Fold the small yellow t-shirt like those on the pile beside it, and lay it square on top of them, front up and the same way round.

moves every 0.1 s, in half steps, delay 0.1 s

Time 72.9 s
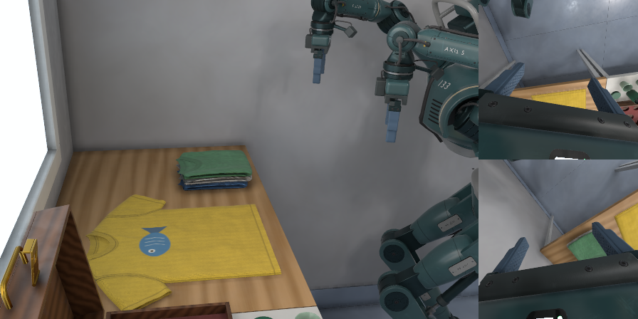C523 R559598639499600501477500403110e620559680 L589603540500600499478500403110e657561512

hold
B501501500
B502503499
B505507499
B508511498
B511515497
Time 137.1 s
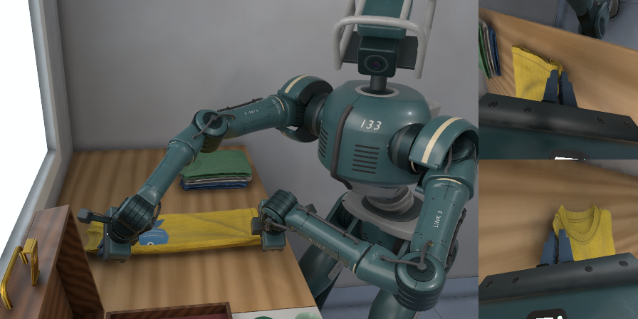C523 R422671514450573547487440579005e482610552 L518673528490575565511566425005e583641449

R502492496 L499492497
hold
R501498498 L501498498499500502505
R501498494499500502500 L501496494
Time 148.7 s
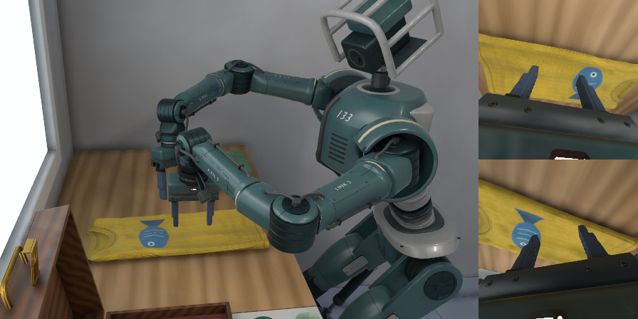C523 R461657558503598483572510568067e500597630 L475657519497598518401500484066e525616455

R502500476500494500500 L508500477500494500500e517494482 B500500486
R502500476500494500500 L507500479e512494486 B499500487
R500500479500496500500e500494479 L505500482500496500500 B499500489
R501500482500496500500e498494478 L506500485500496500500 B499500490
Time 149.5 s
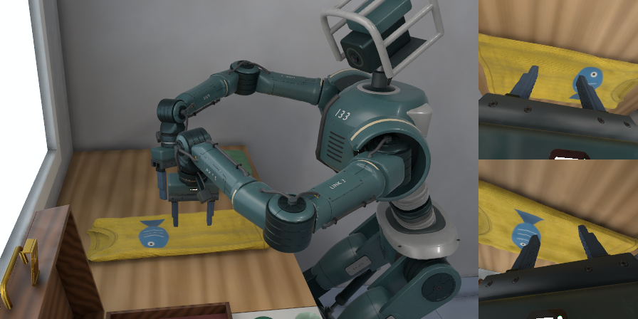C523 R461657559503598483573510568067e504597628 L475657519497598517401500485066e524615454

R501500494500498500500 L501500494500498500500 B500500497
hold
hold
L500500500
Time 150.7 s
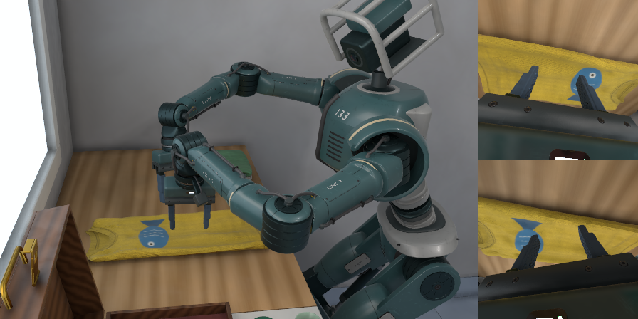C523 R462660558503598483585507552067e504597628 L473660520497598517401500484066e523616454

R505514498501532494500 L490512501
R504514497501532494500 L489514503
R504514497501532494500 L489514503
R504512500500530496500 L490512501
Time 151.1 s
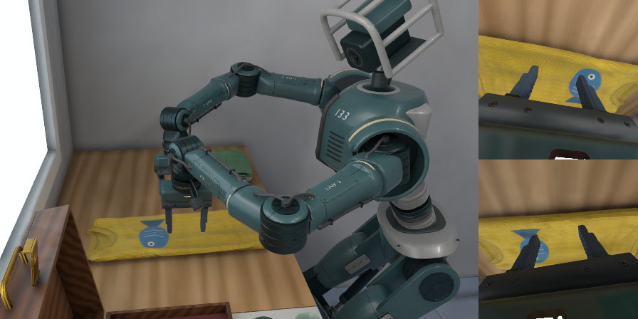C523 R463662558503598483595502530067e504598628 L471663520497598517401500484066e522617456

R504508500501520498500
hold
L500500500
hold
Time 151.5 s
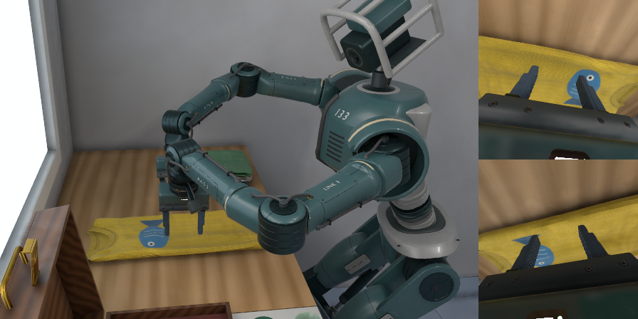C523 R463664558502598483599500515067e504598628 L470664520497598517401500484066e521618456

L500502500
R498504499 L501506498498498499500
R497508496503498499500 L499510497
R497512496 L499512497496498498500
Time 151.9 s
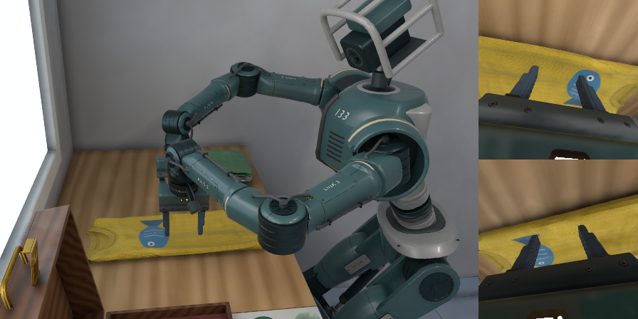C523 R463664558502598483599501516067e504598628 L470665520497599517401500484066e521618456

R497510496503498499500 L500512496
R496510498 L500510496497500501500
R497510496504500502500 L500510496497500501500
R499510497504500502500 L499512497496498500500
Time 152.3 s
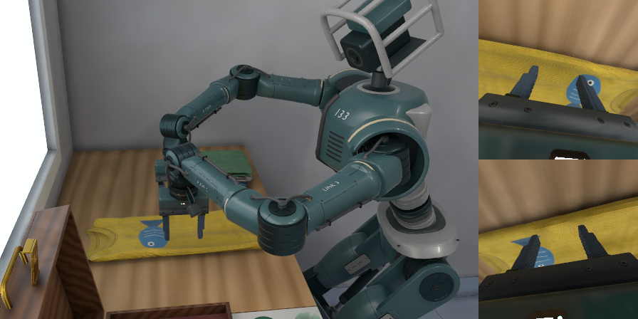C523 R463667557503599485599500517067e504599625 L470667519498599515401500483066e521619457

R499510497504498500500 L499512497
R496512498 L499512497
R497512496503498499500 L500512496498500499500
R499510497 L499512497
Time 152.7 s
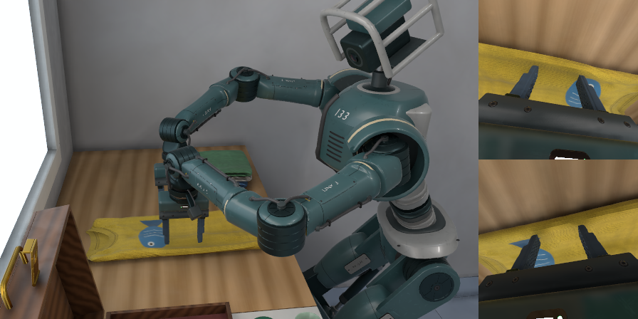C523 R462669556503599487598500518067e504600623 L470669519498599513402500482066e521619457

R501510498 L500512500
R500512500 L500512500
R500512500 L500512500
R500510500500500500497 L500510500
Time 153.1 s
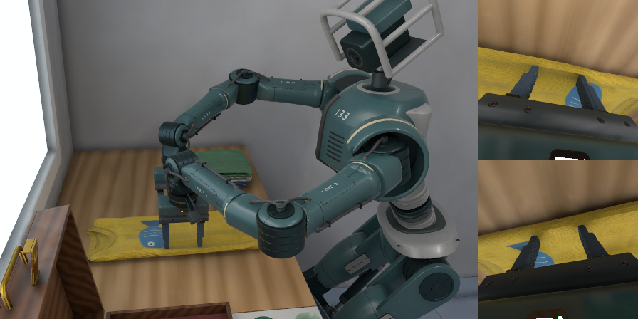C523 R462671556503599488598499518067e504601622 L470672518498599512402500482066e521620457

R500506500500500500496
hold
R499500502500500500503
hold
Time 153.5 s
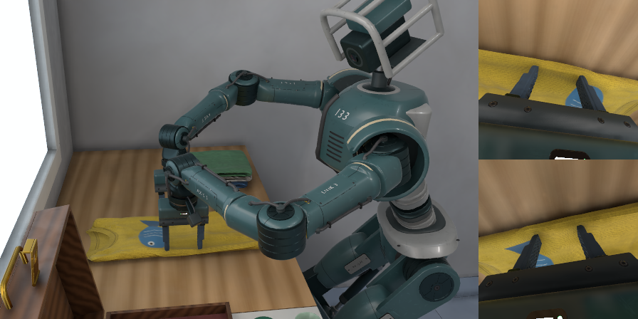C523 R462672556503599488598499518063e504602622 L470673518498599512402500482066e521621457

R500500500
hold
hold
hold
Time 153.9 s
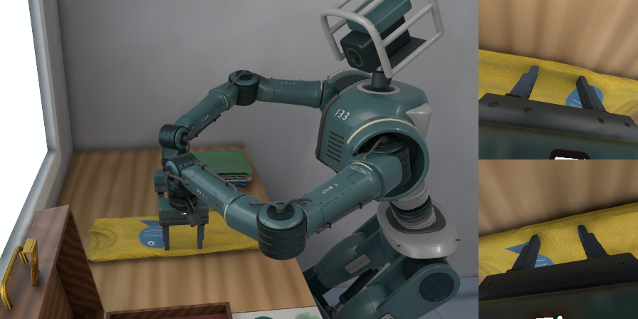C523 R462672556503599488598499518066e504602622 L470673518498599512402500482066e521621457

R500502500
R500504500 L499504502
R500506500 L499508502
R500508500 L499510502
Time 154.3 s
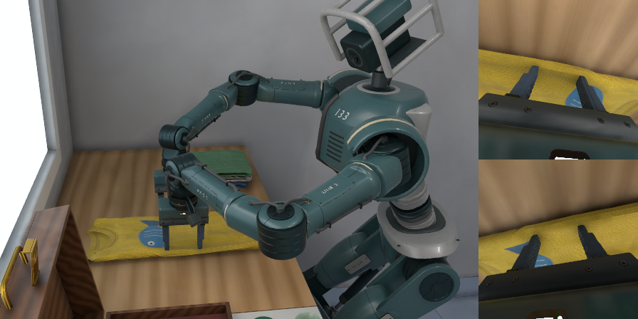C523 R462673556503599488598499518066e503602622 L470673518498599512402500482066e521621457

R501510498 L500508500
R501508498 L500508500
R500508500 L500508500
R500508500 L500510500
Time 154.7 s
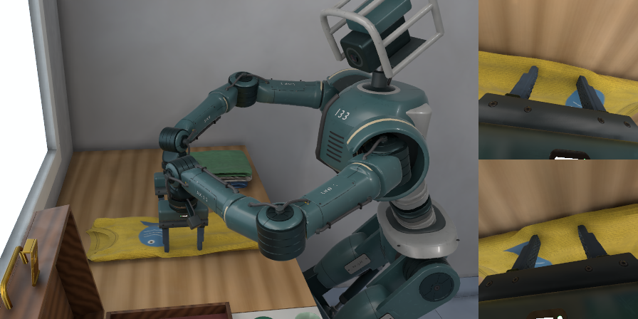C523 R462674556503599488598499518066e503603622 L470675518498599512402500482066e521622457

R500508500 L499510502
L499510502
hold
R501508498
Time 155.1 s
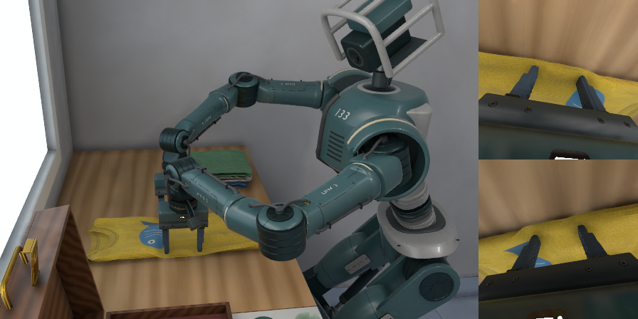C523 R462675556502599488598500518066e503603622 L470676519498599512402500482066e521622458

hold
hold
R501508498500500500500
hold
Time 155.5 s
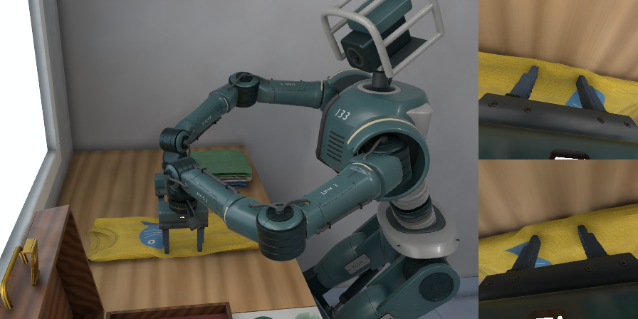C523 R462675556502599488598500518066e503603622 L470676519498599512402500482066e521622458

R500508500 L500508500
hold
R500508500498500499496 L500508500500500500495
hold
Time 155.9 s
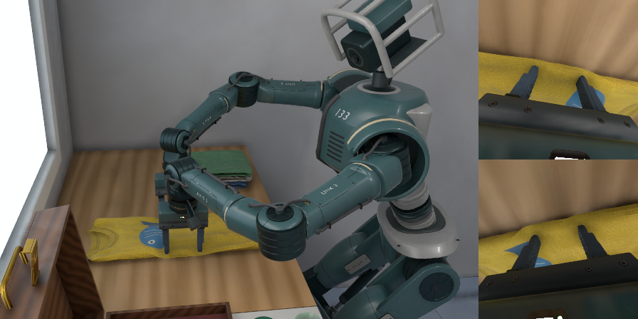C523 R462675556502599488598500518066e503603622 L470676518498599512402500482066e521622458

hold
R501508498501500498497
L500510500
R500510500
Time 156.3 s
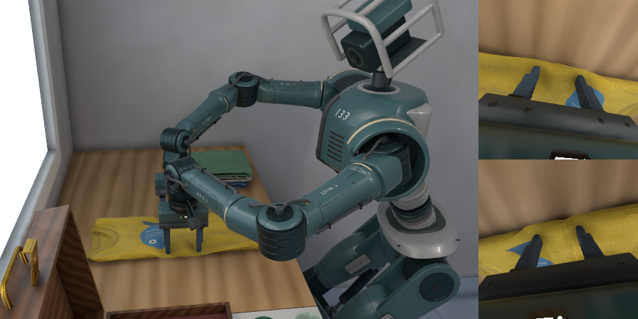C523 R462675556502599488598500518059e503603622 L470676519498599512402500482062e521622458

R500510500500500500497 L500508500500498500495
R500508500
hold
hold
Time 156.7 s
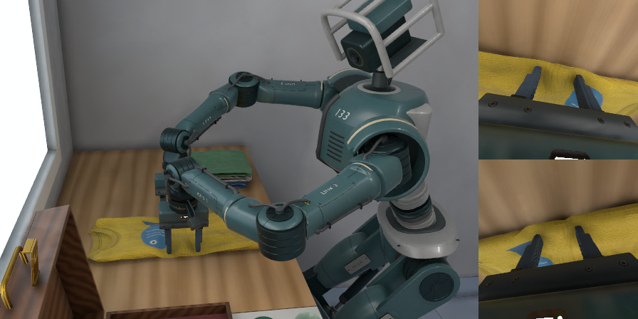C523 R462675556501599488598501518056e503603622 L470676519498599512402500482057e521622458

R500510500501500498495 L500510500500500500495
hold
R502508501
hold
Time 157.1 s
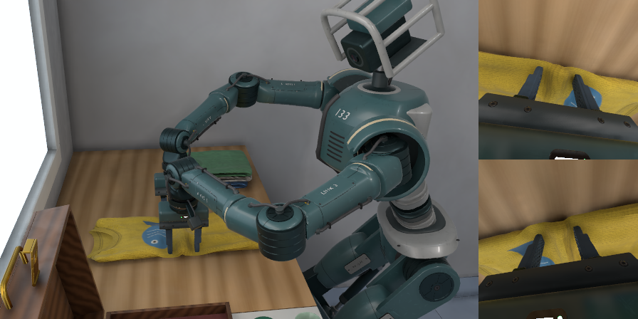C523 R462675556502599488598500518052e503603621 L470676519498599512402500482052e521622458

R500510500498500499495 L498508499500500500495
hold
L498510499500500500497
L500510500500500500490
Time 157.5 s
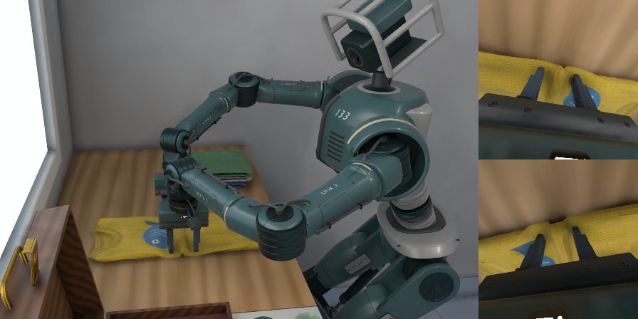C523 R462675556502599488598501518047e503603622 L470676519498599512402500482048e521622458

R500508500
L501508498501500498509
hold
hold
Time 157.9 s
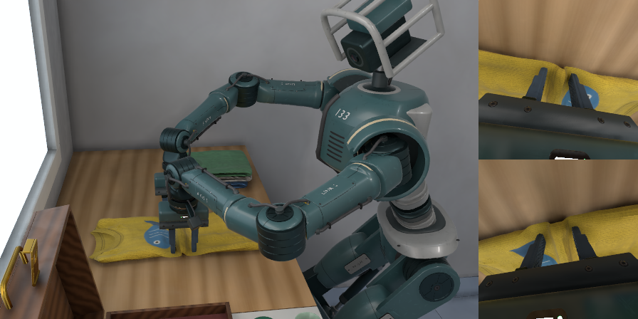C523 R462675556502599488598501518047e503603622 L470676519498599512402500482042e521622458

R502510501500500500495 L498510499498500499496
hold
R500508500
L501508498500500500497
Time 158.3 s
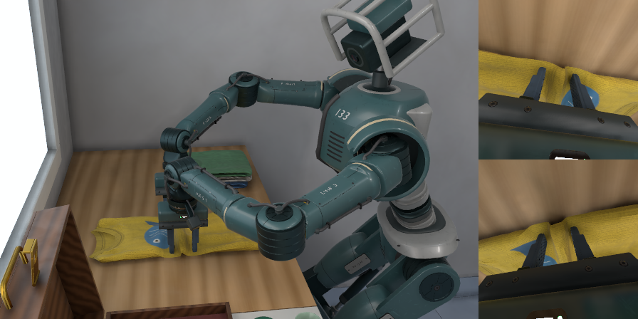C523 R462675556501599487598501517042e503603622 L470676519499599512402501482043e521622458

R500510500501498498500
L500510500
R500508500500500500495 L500510500500500500497
hold
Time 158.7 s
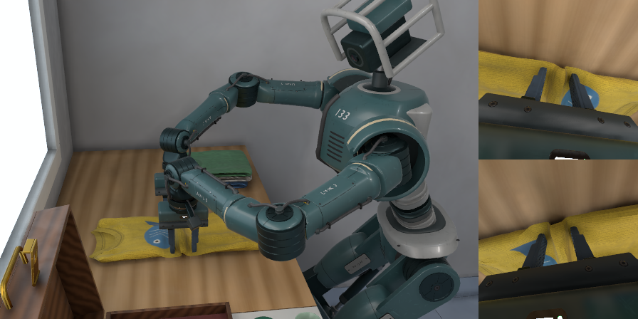C523 R462675556502599488598500518042e503603622 L470676519498599512402500482037e521622458

hold
R500510500
R500510500501500498495 L499510497500500500495
hold
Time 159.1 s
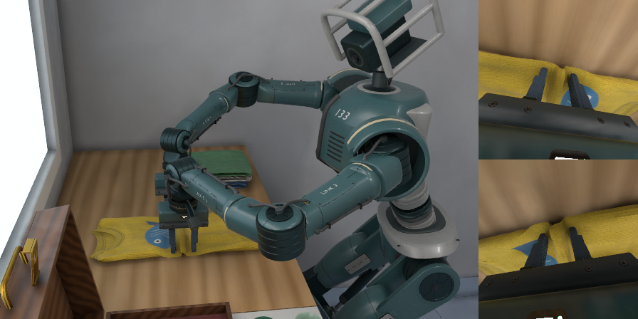C523 R462675555501599488598501518037e503603622 L470676519498599512402500482037e521622458

hold
hold
R502508501500500500495 L501508498499500497495
hold
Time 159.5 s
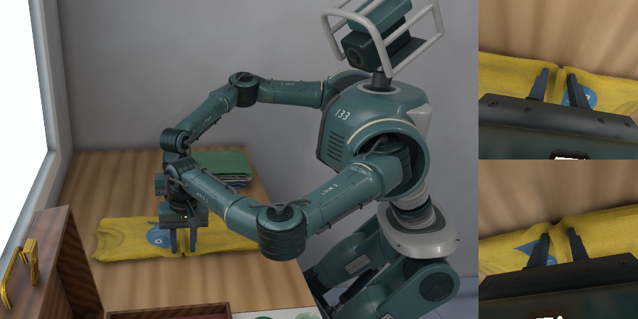C523 R462675555502599488598501518033e503603621 L470676519498599512402500482033e521622458

R499510502 L500510500500500500500
hold
R500510500501498498495 L500510500500498500495
hold
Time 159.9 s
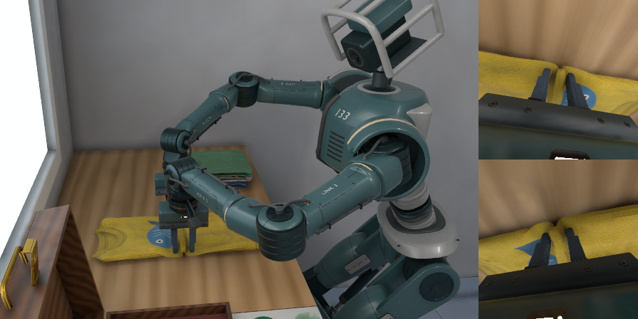C523 R462675555501599488598501517028e503603622 L470676519498599512402500482028e521622458

R502510501
hold
R500508500500500500495 L501508498501500498495
hold
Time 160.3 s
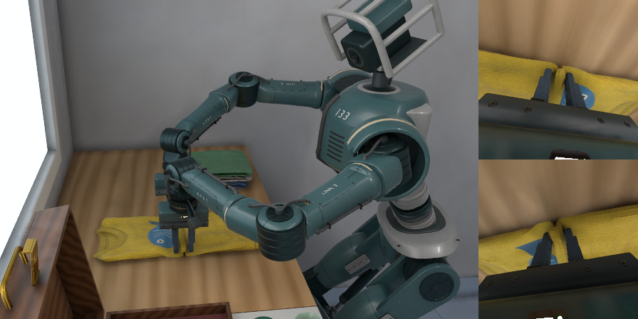C523 R462675555501599488598501518023e503603622 L470676519498599512402500482024e521622458

L499510497
R502510501
R502510501501500498491 L500510500498500499490
R499510502501500498491 L500510500498500499490
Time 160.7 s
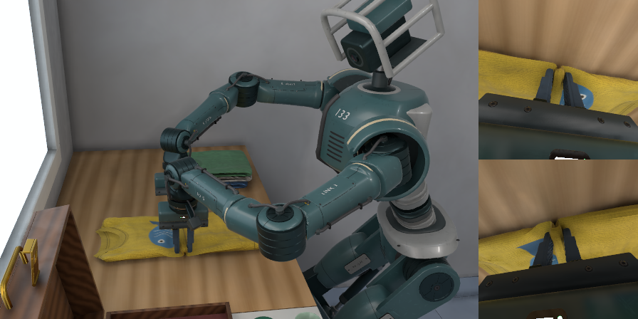C523 R462675555501599488598501518019e503603622 L470676519498599513402501482019e521622458

R499510502501500498494 L501510498500500500494
R500508500498500499494 L501510498501500498495
R500510500500500500494
hold
